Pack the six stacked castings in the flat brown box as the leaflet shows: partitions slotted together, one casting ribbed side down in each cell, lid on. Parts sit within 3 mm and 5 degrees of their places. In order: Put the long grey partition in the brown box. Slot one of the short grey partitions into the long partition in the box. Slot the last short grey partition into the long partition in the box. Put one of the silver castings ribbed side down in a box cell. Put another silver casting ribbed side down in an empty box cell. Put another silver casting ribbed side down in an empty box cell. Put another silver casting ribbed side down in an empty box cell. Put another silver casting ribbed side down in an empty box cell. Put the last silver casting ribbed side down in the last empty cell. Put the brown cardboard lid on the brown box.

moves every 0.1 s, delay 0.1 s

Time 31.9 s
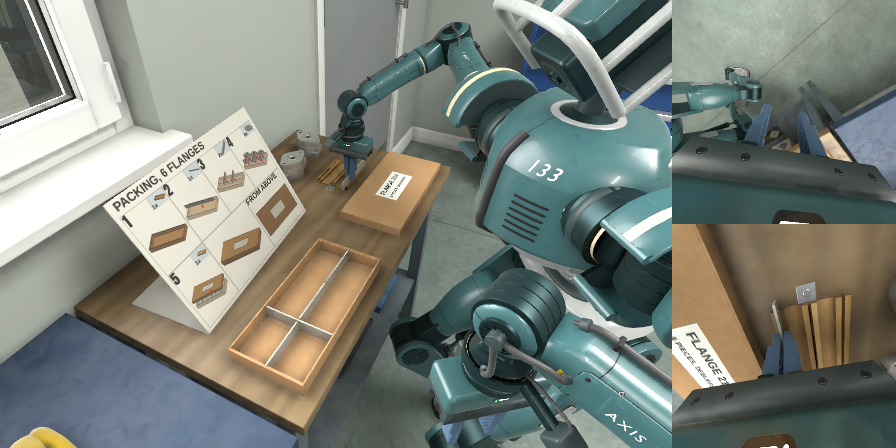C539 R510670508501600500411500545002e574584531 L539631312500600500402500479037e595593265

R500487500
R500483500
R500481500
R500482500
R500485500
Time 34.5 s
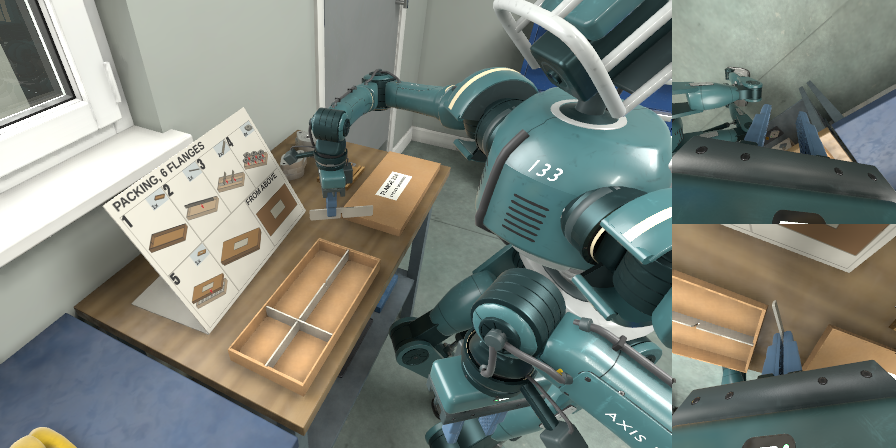C539 R496653441500600500494500600002e521610508 L539631312500600500402500479037e594593265

R492501458500519500500
R491501459500519500500
R491501459499519500500e478504463
R492501459499518500500
R493503461500517500500
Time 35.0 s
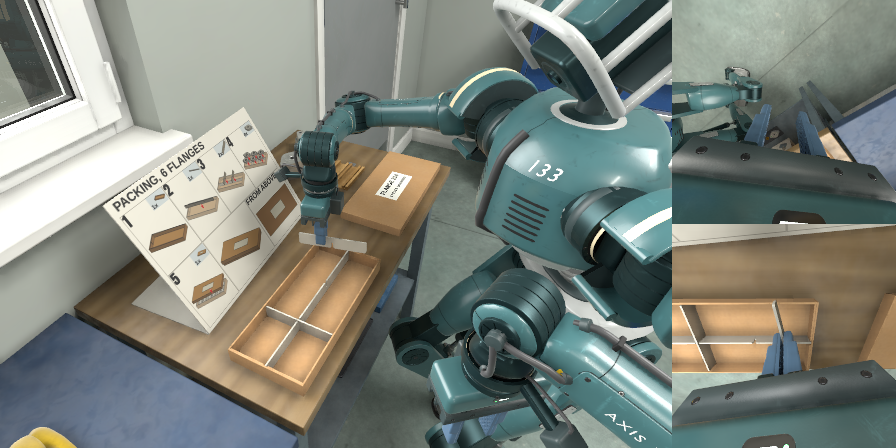C539 R491653417501600500531500595002e507614487 L539631312500600500402500479037e594594265

R495511473500512500500
R497518487499506501500
R499514496
R500505499
R500500500500500500500
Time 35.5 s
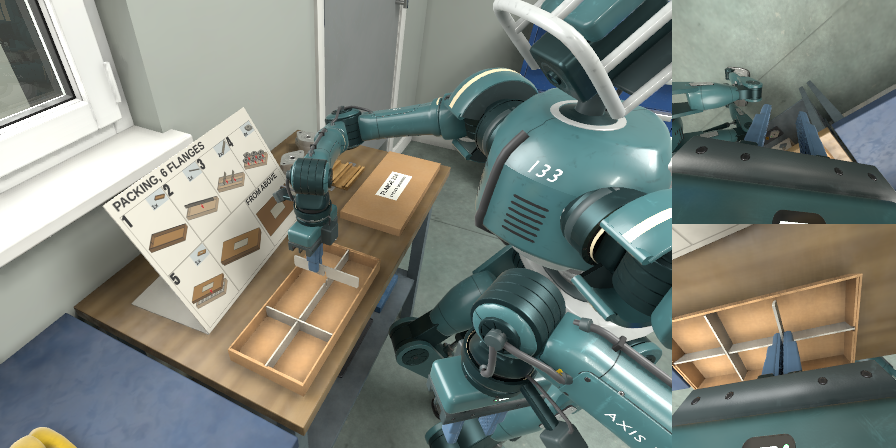C539 R489659407500600500545501589002e505617480 L539631312500600500402500479037e594593265

hold
hold
R500505500
R500510499
R500511500
R500510500
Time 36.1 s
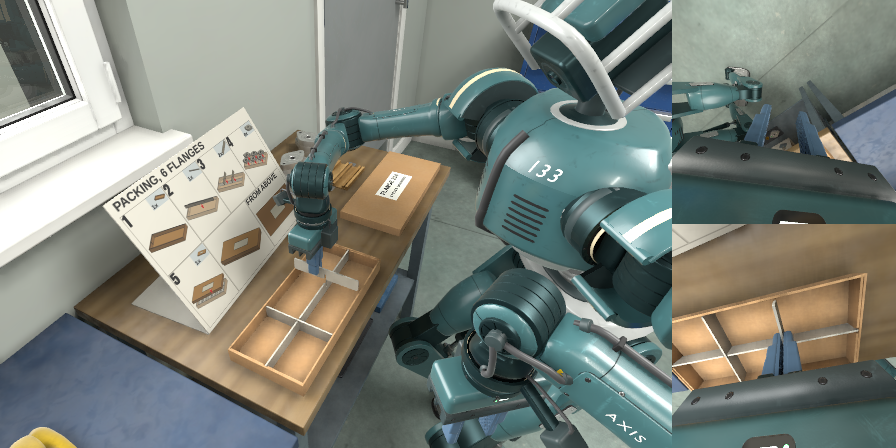C539 R489662407500600500545500589002e505619480 L539631312500600500402500479037e594594265

R500511500
R501513500
R501514500
R500513500
R500507500
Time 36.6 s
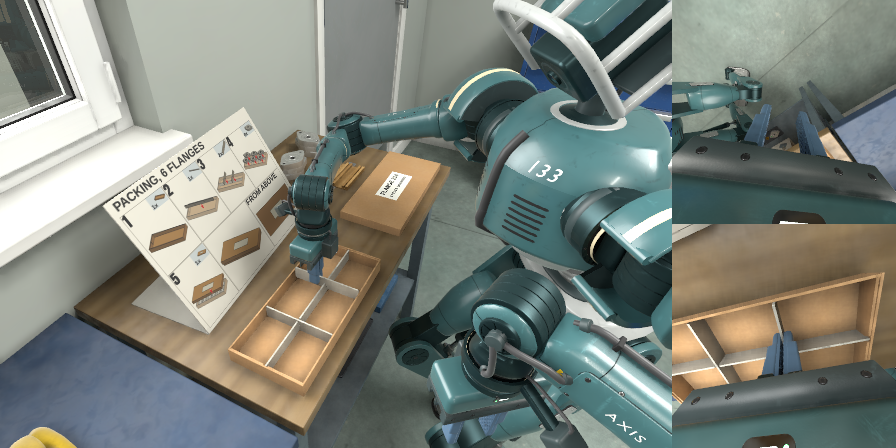C539 R489669407500600500545500589002e507622480 L539631312500600500402500479037e594594265

R500502500
hold
hold
R500501500500500499516
hold
hold
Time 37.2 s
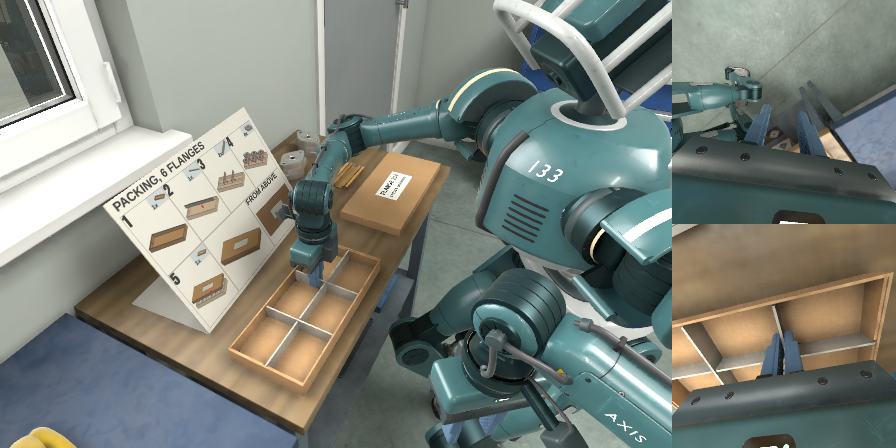C539 R489670407500600500545500589014e507622480 L539631312500600500402500479037e594594265

hold
R500492500
R500477500
R501469510500498500500
R503470526500494501500e504482524
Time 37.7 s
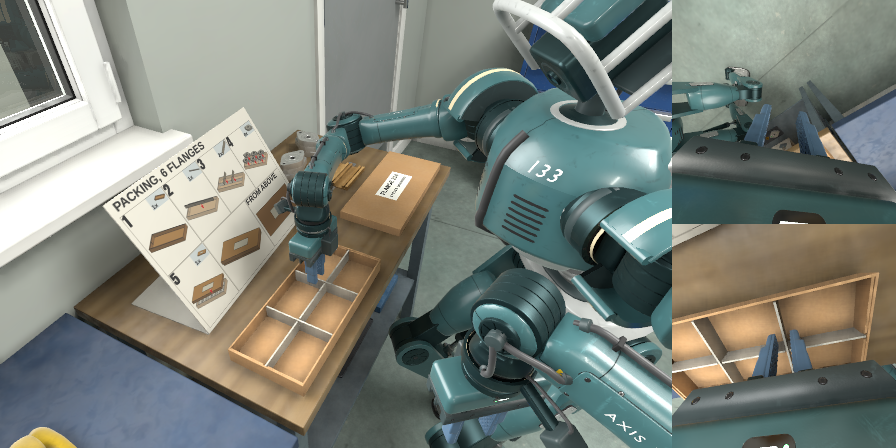C539 R489661409500600500544500590018e506619481 L539631311500600500402500479037e594594265

R504478540500491500524e512483537
R504488549500490500500e520487544
R503495552500489500540
R502496554501488500540
R501496553501488500540
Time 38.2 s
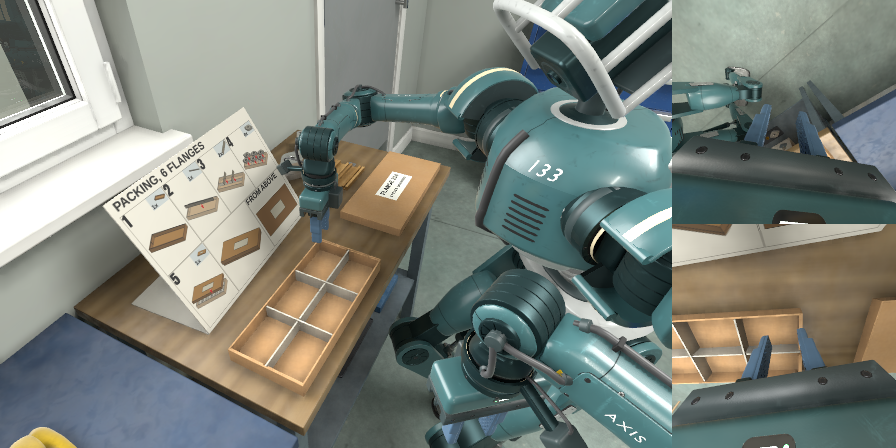C539 R491654435500600500525500597046e518611505 L539631312500600500402500479037e595593265

R499496553500489500534
R496496553500489500500
R494496554501488500500
R492497554501488500500
R491497552500488500500
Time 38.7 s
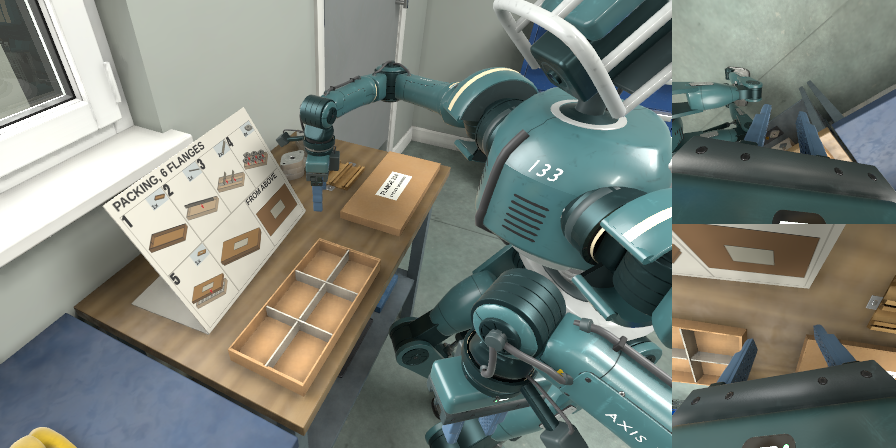C539 R489652465500600500503500600080e538603522 L539631312500600500402500479037e595593265

R489497553500488500500
R487496553501488500500
R485497551501489500500
R484497550500489500500
R482497551500488501500
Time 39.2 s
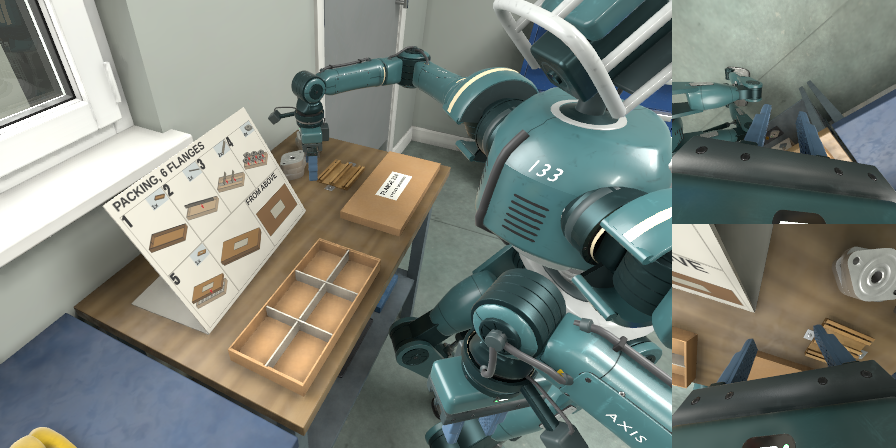C539 R482651494501600499481501598080e549597528 L539631312500600500402500479037e595593265

R480498551501488501500
R478498549501488500500
R477499547501488500500
R481505538501491501500
R488515522501495501500
